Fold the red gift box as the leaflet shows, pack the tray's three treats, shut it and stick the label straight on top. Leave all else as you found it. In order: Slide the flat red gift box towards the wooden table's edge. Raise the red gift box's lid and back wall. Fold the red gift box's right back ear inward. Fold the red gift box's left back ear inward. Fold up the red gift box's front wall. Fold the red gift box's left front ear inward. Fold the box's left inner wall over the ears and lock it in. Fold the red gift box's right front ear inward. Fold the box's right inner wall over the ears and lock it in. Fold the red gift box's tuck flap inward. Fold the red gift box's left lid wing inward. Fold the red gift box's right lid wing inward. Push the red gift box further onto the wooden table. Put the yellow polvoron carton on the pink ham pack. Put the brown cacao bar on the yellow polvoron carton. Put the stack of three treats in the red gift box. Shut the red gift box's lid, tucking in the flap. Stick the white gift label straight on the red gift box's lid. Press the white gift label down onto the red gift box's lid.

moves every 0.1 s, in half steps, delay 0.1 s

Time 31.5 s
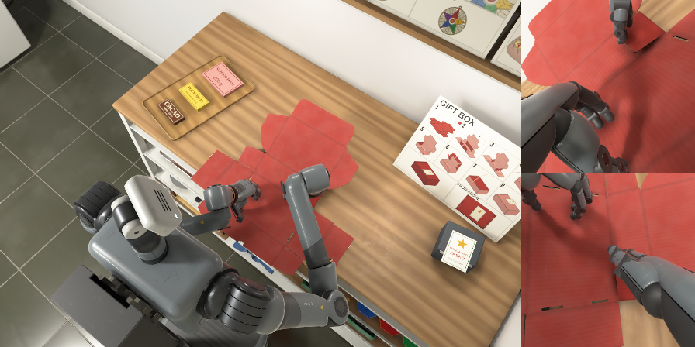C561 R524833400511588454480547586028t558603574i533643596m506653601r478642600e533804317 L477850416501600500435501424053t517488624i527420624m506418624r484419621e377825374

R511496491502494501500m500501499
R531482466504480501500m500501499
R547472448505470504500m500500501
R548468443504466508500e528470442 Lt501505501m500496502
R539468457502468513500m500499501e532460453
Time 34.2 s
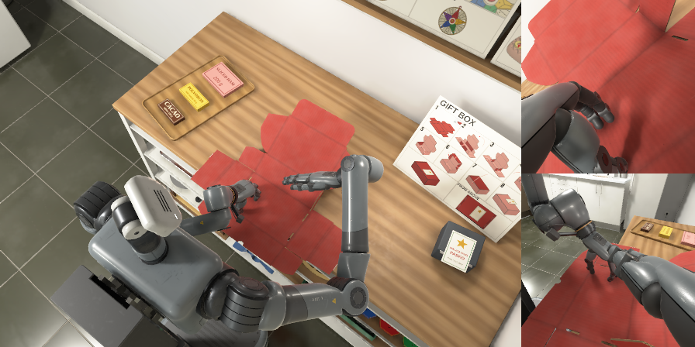C561 R527815399470586458421502562028t558603574i533643596m506653601r478642600e544788322 L476850415501600500435501424050t516487623i526422624m506419624r484419621e377825374

Rt507495502i500497504m500499501
Rt521473517i498487513m500490509r500496503
Rt517444535i497478519m500474518r501490508
Rt488419545i497473520m500467519r502477515
Rt443411532m500470512r503474513
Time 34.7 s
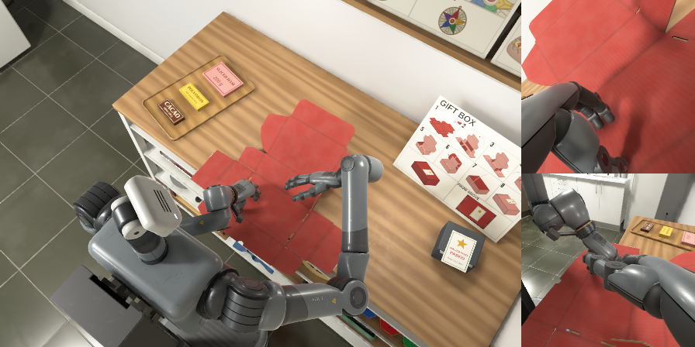C561 R526815399470586459421502562058t576551608i531622615m506628619r480628613e544788322 L476850415501600500435501424050t516487623i526422625m506419624r484419621e376825374

Rt448438514i498484508m500482506
Rt463467500m500489502r501490502
Rt485487497
hold
Rt497498499
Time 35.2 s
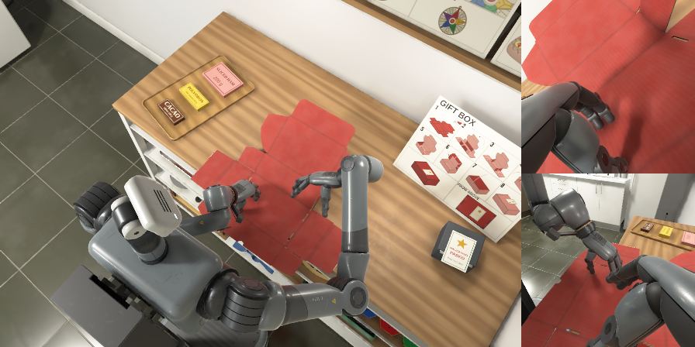C561 R526815399470586458421502562096t519488622i529604624m506608625r482607621e544788322 L476850415501600500435501424050t516487623i526422625m506419624r484419621e376825374

R503504505t499502501i500499501m500497500r500497500
R510512516499500502500t499507502i500496501m500495500r501494500 Lt500500501
R520520530496498505500t499511502i500495501m500495500r501494500
R526526538496498507500t500506501i500495500m500495500r501494500e498486546
R526526540499498507500t500503500i500496500m500495500r501494500e500476547
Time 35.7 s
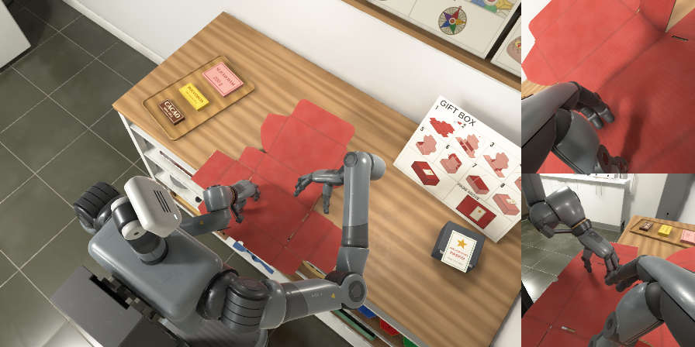C561 R529817403468584457421501561090t517494624i528599625m506602625r483600621e543788326 L476850415501600500435501424050t516487624i526422625m506419624r484419621e376825374

R526526538498498506500i500497500m500495500r501494500e494478550
R524526536498496506500i500496500m500495500r501494500
R525526539499496504500m500495500r501494500
R523524538499498504500i500497499m500495500r501494500
R513520522t500502499i500497500m500495500r501494500
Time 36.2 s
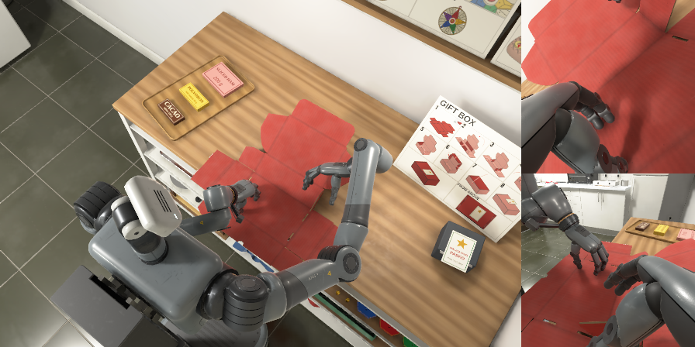C561 R535824413464582454419497559080t517497624i528593625m506594625r483590621e540782341 L476850415501600500435501424050t516487624i526422625m506419624r484419621e377825374

R502516504t500504500i500496500m500495500r501494500
R498514496500500500500t500505500i499495500m500495500r501495500
R497514495t500505500m500495500r500495500
R495514496t500505500i500495500m500495500r500495500
R495516496t500505500i500495500m500495500r500495500
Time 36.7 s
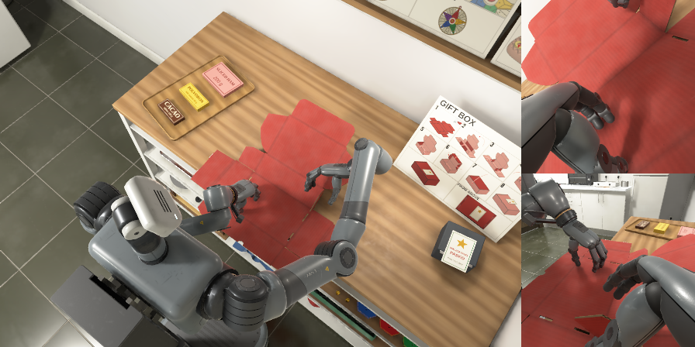C561 R535827413463581454419497559067t517503624i527587625m506587625r484582621e538782344 L476850415501600500435501424050t516487624i526422625m506419624r484419621e377825374

R498514496t500505500i500495500m500495500r500495500
R498514496t500505500i500495500m500495500r500495500
R497514497t500505500i500495500m500495500r500495500
R495514496t500505500i500495500m500495500r500496500
R495514496t500505500i500495500m500495500r500496500
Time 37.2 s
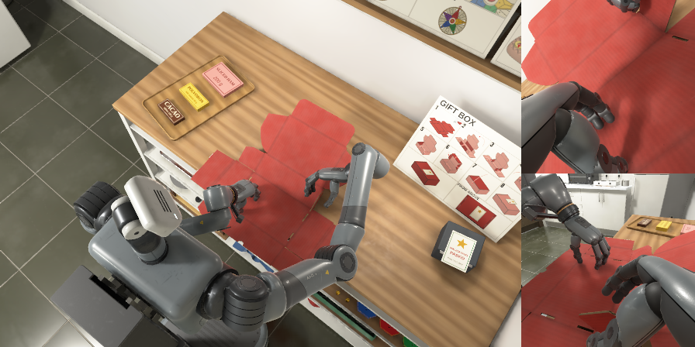C561 R534831412463581454419497559052t517510624i526579625m506579625r485574621e538785342 L476850415501600500435501424050t516487624i526422625m506419624r484419621e377825374

R497514495t500505500i500495500m500495500r500496500
R498514496t500505500i500495500m500495500r500496500
R497514497t500505500i500495500m500495500r500496500
R495514496t499505500i500495500m500495500r500496500
R495514496t499505500i500495500m500495500r500496500
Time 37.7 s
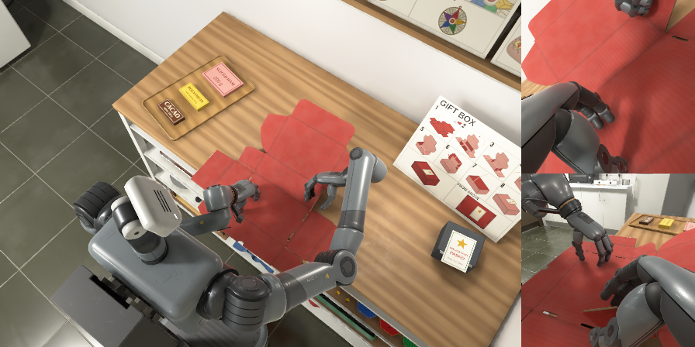C561 R532834410464581454419497559037t517517624i526571625m506571625r486568621e538787340 L476850415501600500435501424050t516487624i526422625m506419624r484419621e377825374

R495514496t500505500i500495500m500495500r500496500
R497514497t500505500i500495500m500495500r500496500
R498514496t500506500i500495500m500495500r500496500
R495514496t500506500i500495500m500495500r500496500
R497510497t500506500i499495500m500495500r500496500
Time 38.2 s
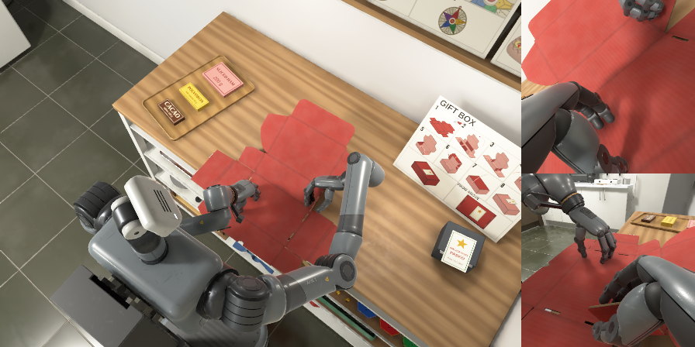C561 R531837408463581454419497559021t517525624i525563625m506563625r486562621e538789337 L476850415501600500435501424050t516487624i526422625m506419624r484419621e377825374

Rt500506500i499495500m500495500r500496500
Rt500506500i499494500m500495500r500496500
Rt500506500i499494500m500495500r500496500
Rt500506500i499494500m500495500r500496500
Rt500506500m500495500r500495500
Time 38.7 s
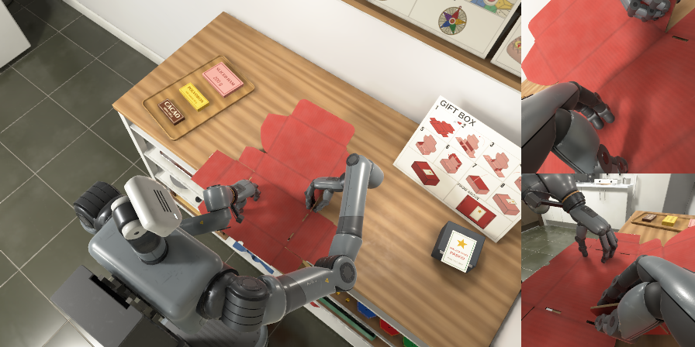C561 R531838407463581454419497559004t517534624i524555625m506555625r487556621e538790336 L476850415501600500435501424050t516487624i526422625m506419624r484419621e377825374

Rt500505498i500496498m500499499r500499500
Rt502518493i499490495m500495497r500497499
Rt504529486i499485492m500492495r500494498
Rt505532484i499483492m500490495r500494497
Rt505532484i499482491r501493497
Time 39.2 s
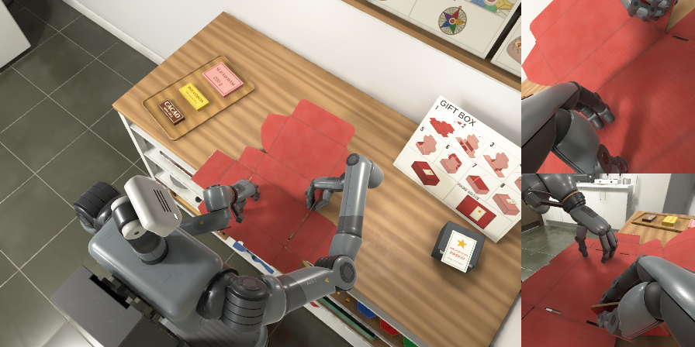C561 R530838407463581454419497559000t516538623i524551624m506553624r487554621e538790337 L476850415501600500435501424050t516487624i526422625m506420624r484419621e377825374

R503502503
Rm500490495r500494497
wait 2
R496504499506506487500
R488506495511510475500
R485508493513512472500
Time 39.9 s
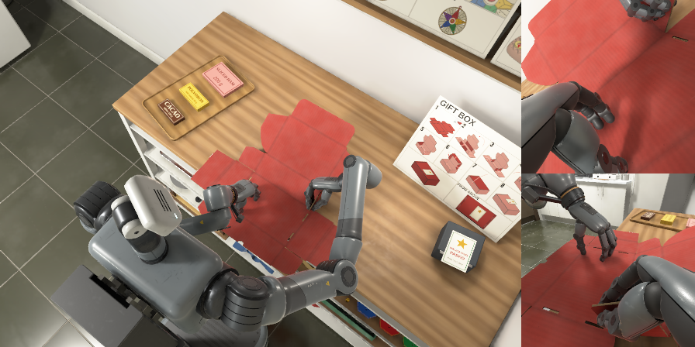C561 R529838407468585458420500560000t516538623i524551624m506553624r487554621e539790334 L476850415501600500435501424050t517487624i526422625m506420624r484419621e377825374

R485508496515514470500e514506434
R485510496516514472500e513502435
R487510494515514473500
R488512495516516475500
R487514497516518475500
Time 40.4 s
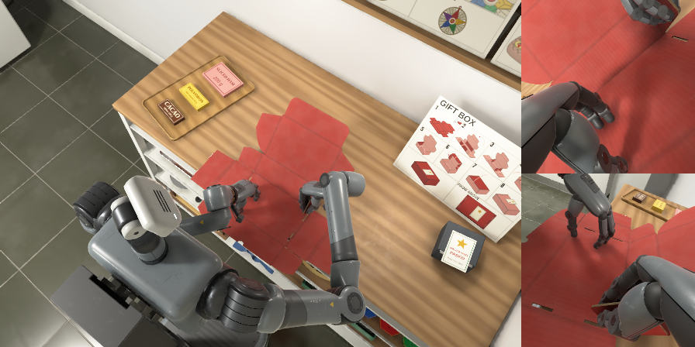C561 R525840406487596474430510570000t516538623i524551624m506553625r487555621e542792317 L476850415501600500435500424050t516487624i526422625m506419624r484419621e377825374

R487514497518518473500
R488516498518516473500t506531485
R491518498518516476500
R491520498519518477500
R493522499521518478500
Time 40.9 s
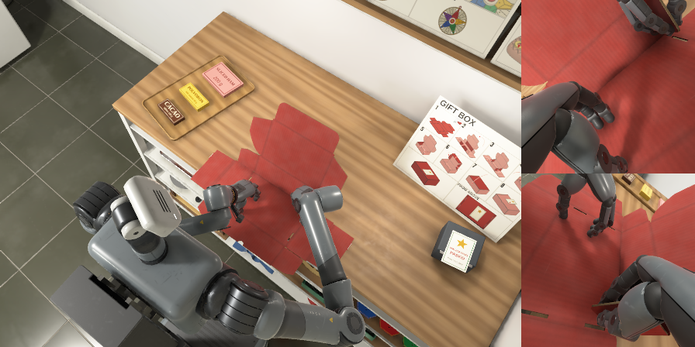C561 R521843405507599491444512582000t516538623i524551624m506553624r487555621e541795304 L476850415501600500435500424050t517486624i526421625m506419624r484419621e377825374

R494524500521518478500
R494526500520520480500
R496524502518518481500
R500518503512512486500
hold
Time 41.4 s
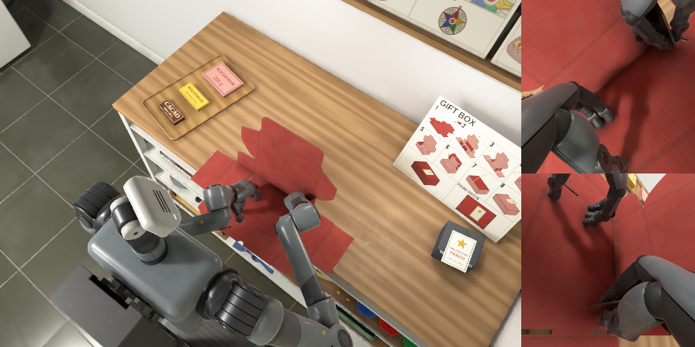C561 R519847405525597507460504591000t516538623i524551624m506553624r487554620e534801294 L476850415501600500435500424050t517486624i526421625m506419625r484419621e377825374

hold
hold
L503502503500500500500
hold
R507508501
hold
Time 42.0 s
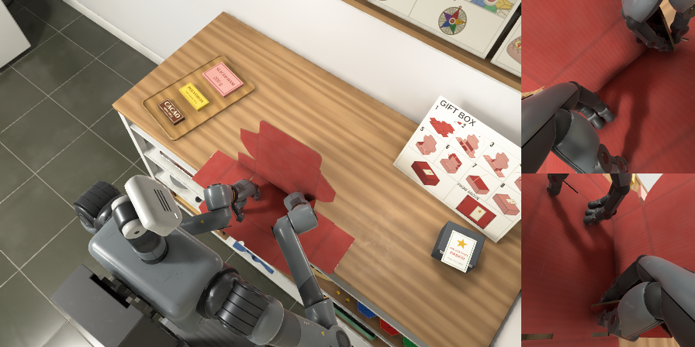C561 R519847406527596507461504592000t517538623i524551624m506552624r487553620e532803293 L477850416501600499435500424051t516487624i527420625m506419625r484419621e377825374

hold
L500500500
hold
hold
hold
R503514500
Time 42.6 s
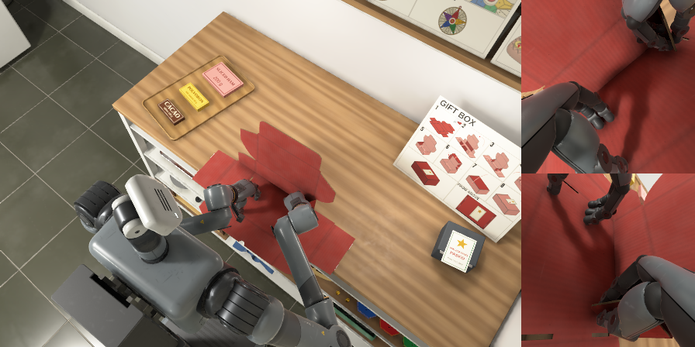C561 R519847406527596507461504592000t517538623i524551624m506552624r487553620e532802293 L477850415501600500435500424051t516487624i527420625m506419625r484419621e377825374

R503524500 Li500499500m500499500
R501530498 L498504499502500501500t500502500i500498500m500498500r500498500
R504534498r500499500 L496504499t500503500i500497500m500497500
L499494502r500498500
R505534497 L496482507
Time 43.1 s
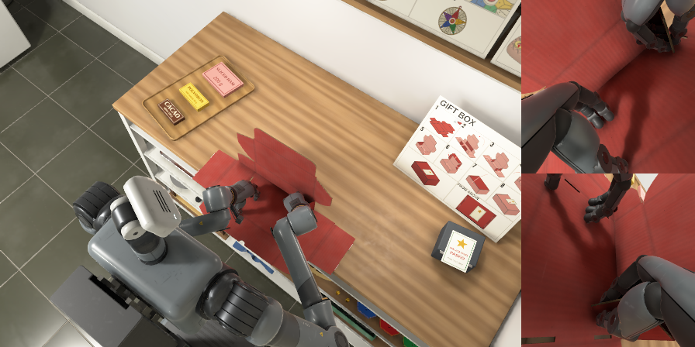C561 R519849406527596509461502592000t517537623i524550624m506551623r487551619e532803293 L476849415500600501435501424055t516488624i527417625m506417625r484417621e376825374

L470476529499500502500
L441478555499502502500
L432480571499510504500
L437482578499518507500
L448484580497526510500
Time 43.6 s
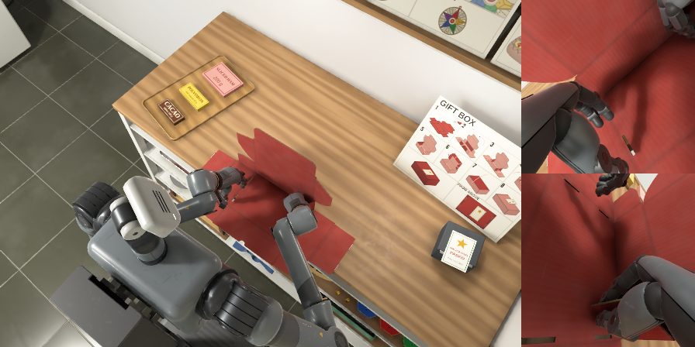C561 R519849406527596509461502592000t517537623i524550624m506551623r487551619e532803293 L463843426498600500431499428056t516489624i527417625m506416625r484417621e369823377

L457488579498532512500
L464492577498534512500
L466492574497534513500
L472492570497534513500
L476494569498534512500
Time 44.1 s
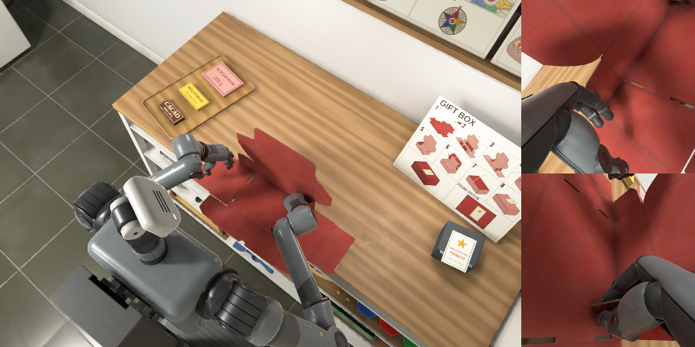C561 R519849406527596509461502592000t517537623i524550624m506551623r487551619e532803293 L450840447488599500413489452056t516489624i527417625m506416625r484417621e362817393

L476494566498532512500
L478494563498532512500
L482492561498534512500
L485492558498534512500
L490492555498534512500
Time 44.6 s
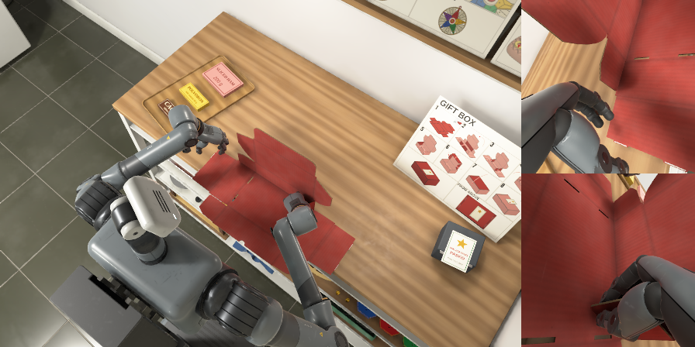C561 R519849406527596509461502592000t517537623i524550624m506551623r487551619e532803293 L442837465477597505404478486056t516489624i527417625m506416625r484417621e361808412

L496492549498534512500
L501488543498532512500
L507486538497532513500
L517484530498534512500
L525484523498534512500
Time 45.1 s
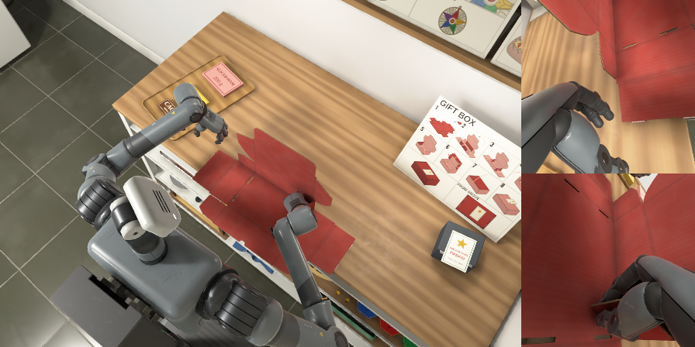C561 R519849406527596509461502592000t517537623i524550624m506551623r487551619e532803293 L442833475470595512406468514056t516489624i527417625m506416625r484417621e366801423

Rt505533483m500493496 L531480516498534512500
L539478510498534512500
L545478506498534512500
L543480505498530512500
L527488505499518507500
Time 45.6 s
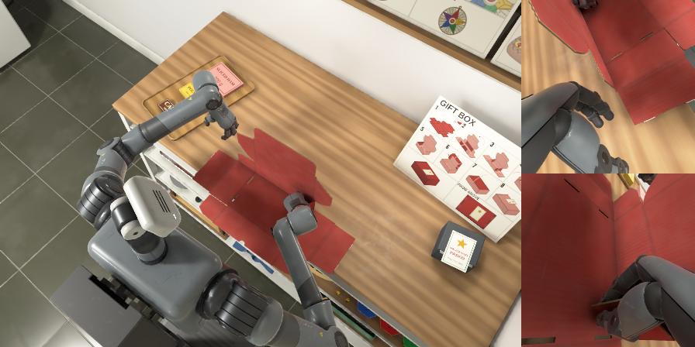C561 R519849406527596509461502592000t517537623i524550624m506551623r487551619e532803293 L451827478465591521420459544056t516489624i527417625m506416625r484417621e378794433

hold
hold
hold
hold
hold
L505506504
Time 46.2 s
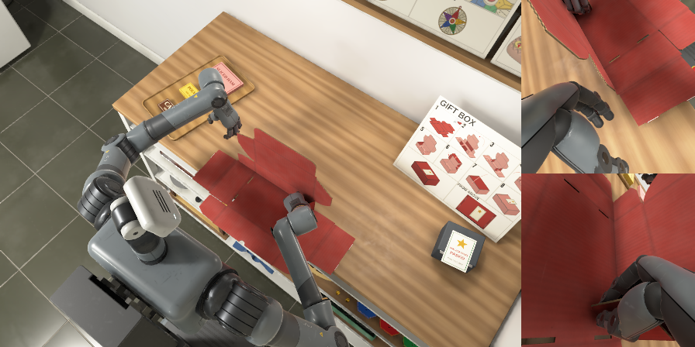C561 R519849406527596509461502592000t517537623i524550624m506551623r487551619e532803293 L452826478464591523423458548056t516489624i527417625m506416625r484417621e382792435

L508508506
hold
hold
L505504504
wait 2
Lt509497500i501494499m500498500
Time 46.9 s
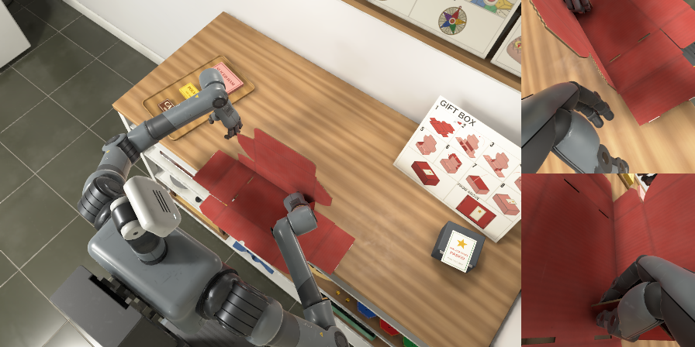C561 R519849406527596509461502592000t517537623i524550624m506551623r487551619e532803293 L453826478464591523423458548056t516489624i527417625m506416625r484417621e382792435

Lt536478497i502482497m500488501r499493500
Lt553454483i505456485m500465499r498474498
Lt544435465i505455480m500445486r496454488
Lt508431455i504467480m500448476r495453479
Lt485450466r497469480
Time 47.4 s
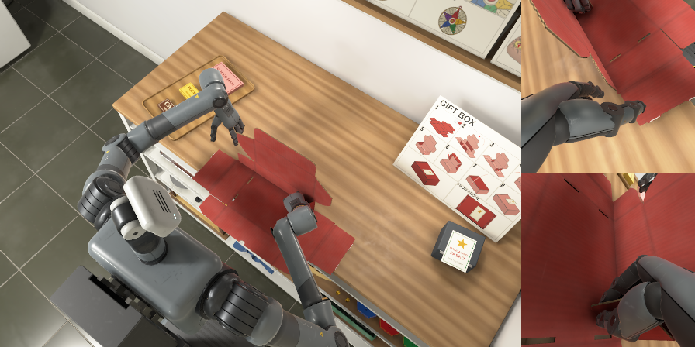C561 R519849406527596509461502592000t517537623i524550624m506551623r487551619e532803293 L453826478464591523423458548049t577435600i532370609m506368619r481379615e382792435

Lt482475484i501494494m500487488
Li501495494r499494494
Lt496497499
R507534498 L505504507
R510534501 L506504508 B498500500
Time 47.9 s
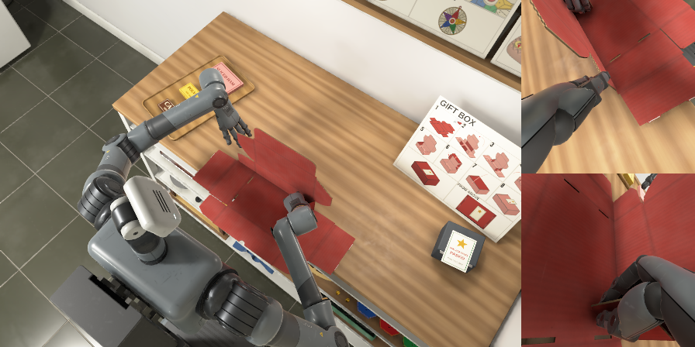C561 R519849406527596509461502592000t517537623i524550624m506551623r487551619e532803293 L453826478464591523423458548028t559397574i533358597m506347602r478356597e382792435

R512534505 L509502511t501500500 B495500500
R515534510 L514502514t501500500 B492500500
R517534511 L516502519 B491500499
R518534515 L516504521 B489500499
R520534517 L519504524t499500500 B488500499
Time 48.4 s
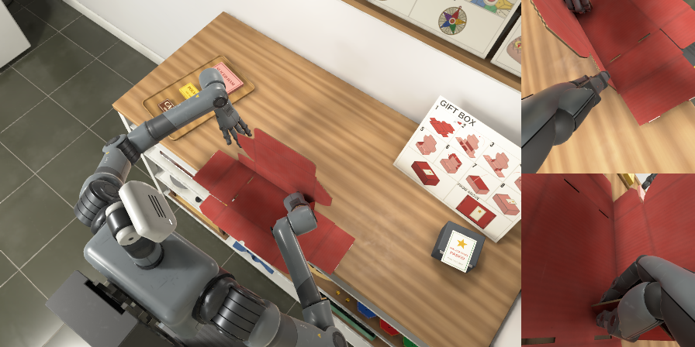C561 R519849406527596509461502592000t517537623i524550623m506550623r487551619e531803293 L453826478464591523423458548029t560397574i533357596m506347602r478356597e383791433

R521534518 L521504525t498499500 B487500499
R523534519 L522502527 B486500499
R524534521 L521504528 B485500500
R525534523 L520502530t500500499 B484500500
R525534523 L521504528t501500500 B484500500
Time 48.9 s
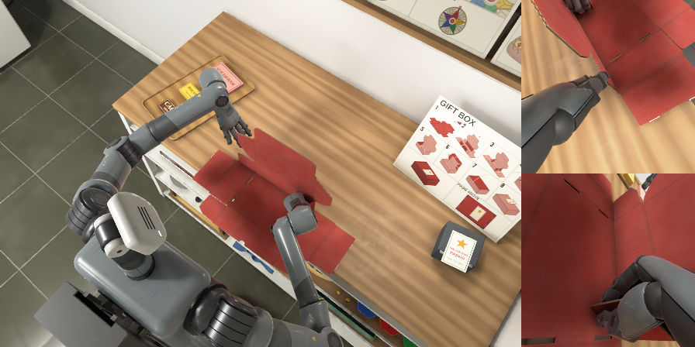C561 R519849406527596509461502592000t517537623i524550623m506550623r487551619e528803292 L453826478464591523423458548028t558397574i533357596m506347602r478356597e386788430

R523534522 L522504527t499500500 B485500499
R521534518 L522504527t500500501 B486500499
R520534517 L519504527 B487500500
R520534514 L516504521 B489500500
R517534511 L516504519 B490500500
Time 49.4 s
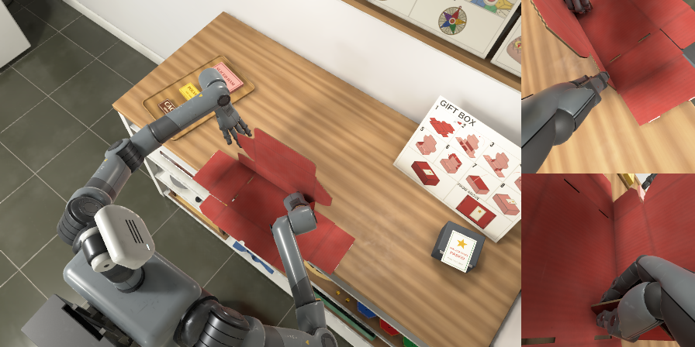C561 R519849406527596509461502592000t517537623i524550624m506551623r487551620e524802292 L453826478464591523423458548028t558397574i533357596m506347602r478356597e389784425

R516534509 L514504517 B492500500
R513534506 L511504512 B494500500
L508504509 B496500501
L508504506
R505534497 L503504505
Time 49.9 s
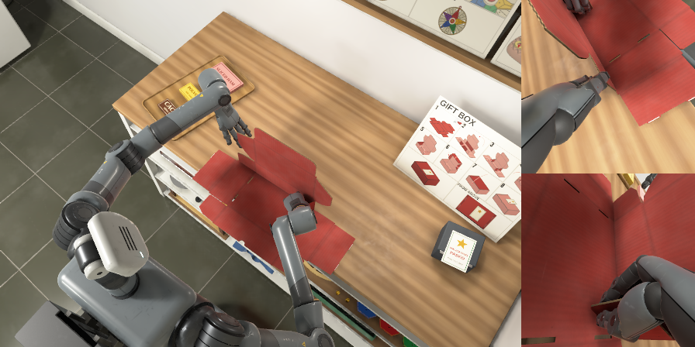C561 R519849406527596509461502592000t517537623i524550624m506551623r487551620e522802292 L453826478464591523423458548028t558397574i533357596m506347602r478356597e390782422

L505504504
hold
hold
hold
R503518503500500500500 L530530499
R503528503 L546554495497502500500
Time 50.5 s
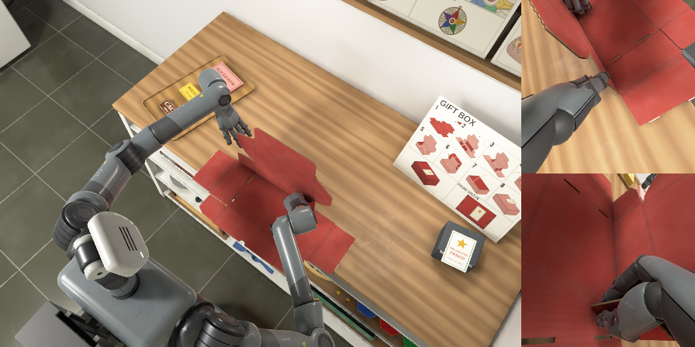C561 R519849406527596509461503592000t517537623i524550624m506551623r487551620e522802292 L453827478464591523423458547028t558397574i533357596m506347602r478356597e391782422

R503532505 L509544484499500502500
L458518472500496500500
L440510460500494500500
L450508447499490502500
L466506438499488502500
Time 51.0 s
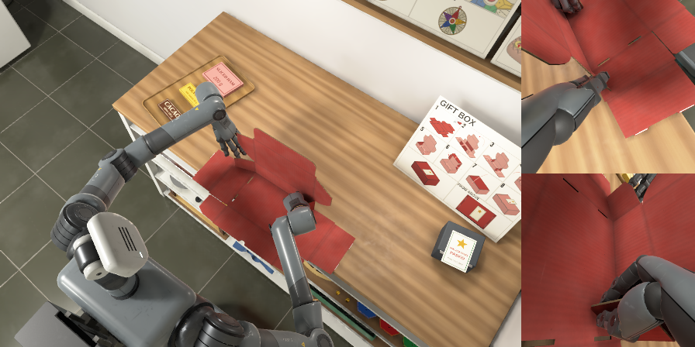C561 R518849407528595510461501592000t517537623i524549623m506550623r487551619e522802292 L448834469464591522421458545028t558397574i533357596m506347602r478356597e384789419

L483504433499490502500
L501506430497490500500
L518508432496488502500
R506530500 L534506432497486503500
L541504433499482502500i500499499
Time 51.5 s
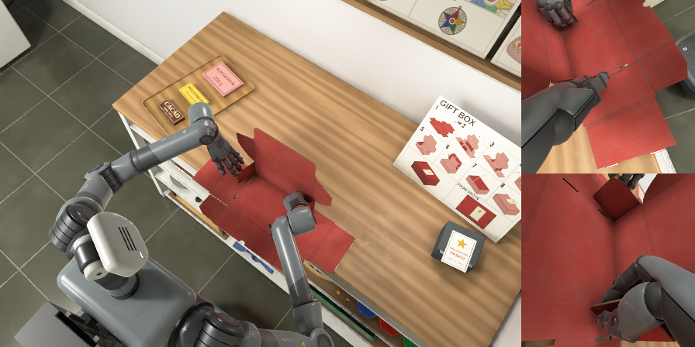C561 R518849407528595510461501592000t517537623i524549623m506550623r487551619e522802292 L446834449461591517417458536028t558397574i533358597m506347602r478356597e371797413

R506530500496500502500 L546502439499478502500
L552500445499474502500
L556498453499470504500m500498498
L556498461499466507500
L559502471500464506500
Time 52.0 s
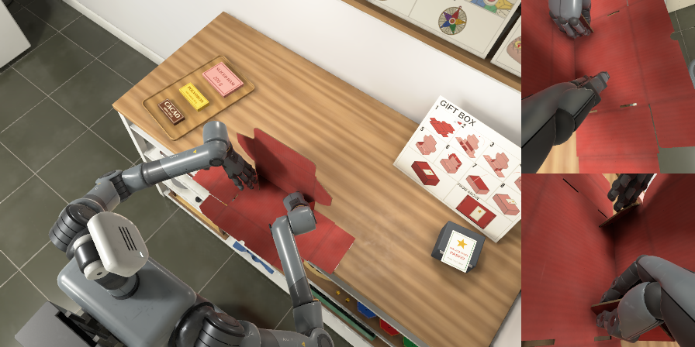C561 R519849407528596510461501592000t517537623i524549623m506550623r487551619e522802292 L459833432456589506412455514029t558397574i533357596m506347601r478357599e378802409

L556506480500466503500m500501500r500498497
L536506491500480503500
L507504504499496502500
L468502520500514497500
L435502534500530494500
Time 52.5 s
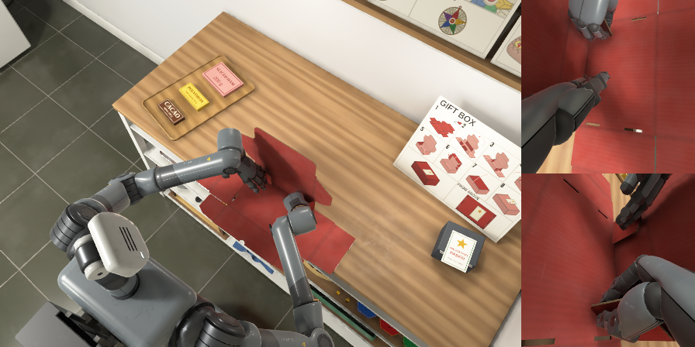C561 R519849407527596510461501592000t517537623i524550623m506550623r487551619e522802292 L466833428453588498412453498028t558397574i533357596m506347601r478357597e387803408

L416506534498536490500
L414510524497532485500
L425522499495520478500
L441534474493506471500r500500501
L458542451493494468500
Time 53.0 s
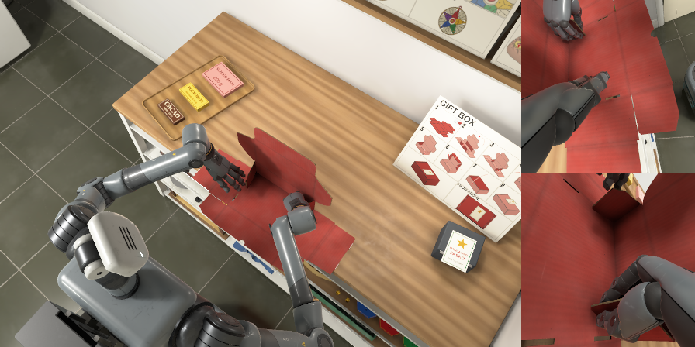C561 R519849407527596510461501592000t517537623i524550623m506550623r487551619e522802292 L445836431469595507408468521028t558397574i533357596m506347601r478355596e363805404

L473546436493490468500
L485550422493490471500e433530396
L490550413495488475500e444524390
L492544407497490479500e449512394
L494540405497492482500e453502395
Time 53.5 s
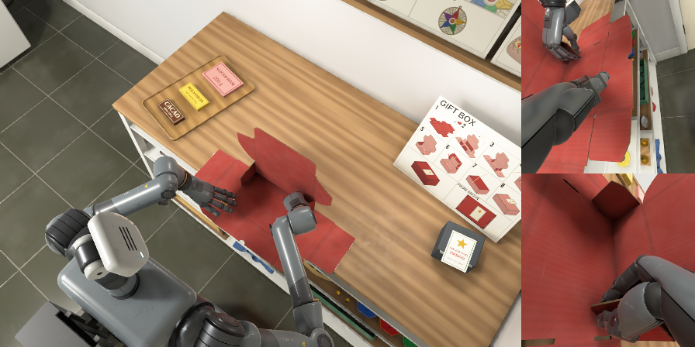C561 R519849407527596510461501592000t517537623i524550623m506550623r487551619e522802292 L439848410497600501401497513028t558397574i533357596m506347601r478355597e342813378

L492536404497494485500e456492394
L489534402496494486500e457482396
L486538405498494487500e460474398
L490546413498494487500e469472406
L506564437498496490500e493486434
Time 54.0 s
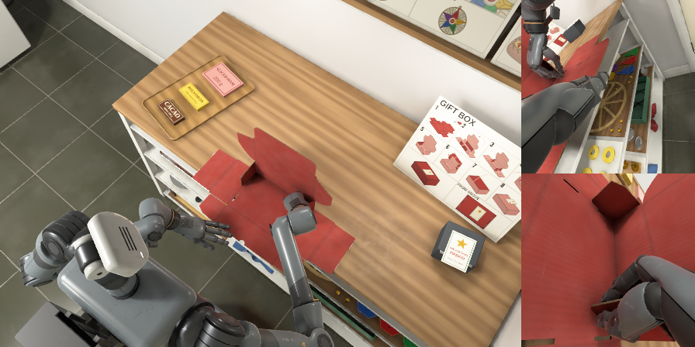C561 R519849407527596510461501592000t517537623i524550623m506550623r487551619e522802292 L436857382512599500401512506028t558397574i533357596m506347601r478355597e330810349

L524584465498498493500e517508467
L539594494e537528500
L545588512498500499500e545538517
L531554516
hold
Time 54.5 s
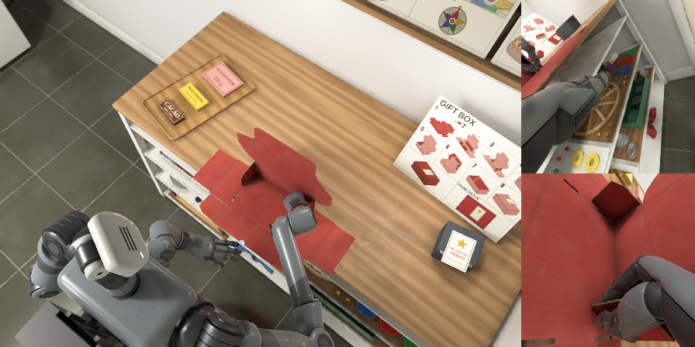C561 R519849407527596510461501592000t517537623i524550623m506550623r487551619e522802292 L444879376517599499402517504028t558397574i533357596m506347601r478355597e335813342

L503504503
hold
hold
R506530502 L505500507 B499500499
R509530505 L507500511 B496500499
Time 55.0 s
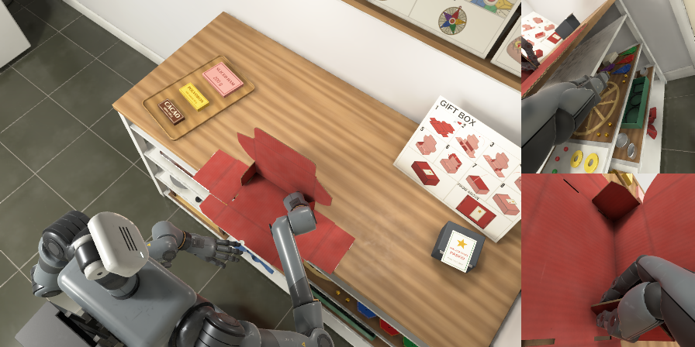C561 R519849407527596510461501592000t517537623i524550623m506550623r487551619e522802292 L444880376517599499402517504028t558397574i533357596m506347601r478355597e337814342

R512530510 L510502516 B494500500
R515530513 L511502517 B492500500
R517530517 L514502520 B490500500
R522530521 L518502523 B488500500
R522530524 L519502524 B486500500
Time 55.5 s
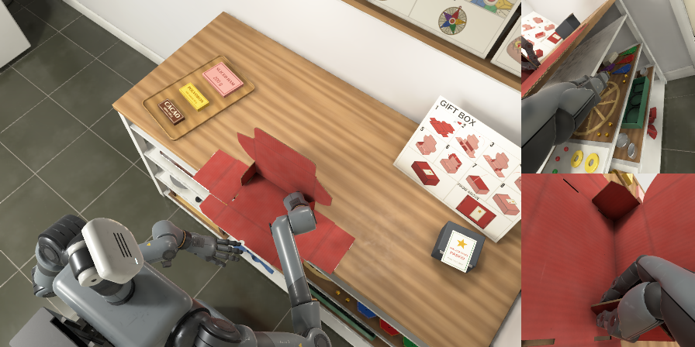C561 R519849407527596510461501592000t517537623i524550623m506550623r487551619e520802292 L444880377517599499402517504028t558397574i533357596m506347601r478355597e337816343

R523530525 L521502528 B485500500
R523530525 L521502528 B485500500
R523530525 L521502528 B485500500
R523530525 L520504530 B486500500
R522530524 L519504527500498500500 B486500500
